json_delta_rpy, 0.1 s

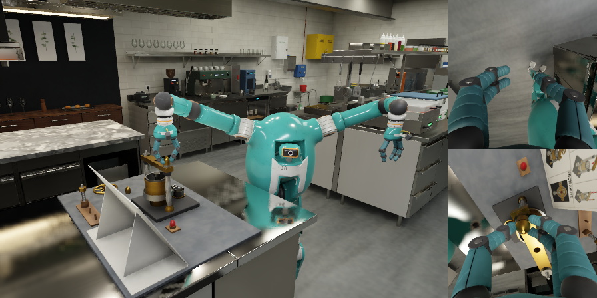R 400 -617 262, -1 -1 -100, 24 -97 0, 16, tips 0 -17 145, 12 18 146, -12 14 146. L 364 385 217, -1 0 -100, 27 -96 0, 40, tips 0 29 145, 12 -28 146, -12 -28 146. Base. Camera 1547 -525 658, -95 12 -30, 12 99 0

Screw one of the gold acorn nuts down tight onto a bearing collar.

{"right": {"rotation": {"roll": 0.0, "pitch": 0.0, "yaw": -1.0}, "grip": 0.01, "thumb": {"thumb_x": 0.0, "thumb_y": 0.8, "thumb_z": -1.1}}}
